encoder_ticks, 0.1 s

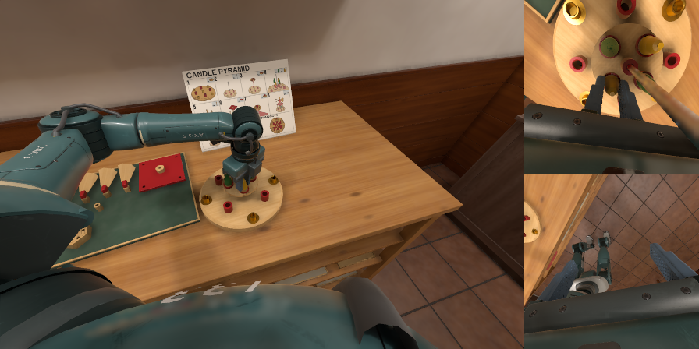R joints -16 142 42 84 -40 107 -151, 387 -286 535, 0 0 -100, 0 -100 0, 110. L joints 72 48 -84 103 -110 91 130, 457 240 102, 4 13 -99, 96 -27 0, 22. Torso joints 449. Base. Head 23 46. Camera 104 31 558, 64 27 -72, 39 -92 0
1871,3662,2530,3001,1589,3260,325,110,2864,2593,1095,3220,800,3079,3522,22,449,0,0,2048,2308,2570

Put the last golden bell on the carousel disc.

1871,3662,2530,3001,1589,3260,325,110,2858,2592,1092,3217,795,3072,3521,17,449,0,0,2048,2306,2569
